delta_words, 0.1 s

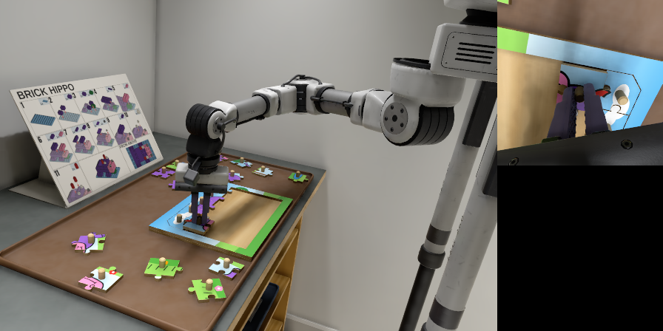R -66 437 803, 0 100 1, -100 0 -6, 11. Base. Camera 482, 4 35 94, 99 -10 0

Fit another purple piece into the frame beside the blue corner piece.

R down 1 tipnear 1 ccw 1 tipleft 1 close 11 B500500500
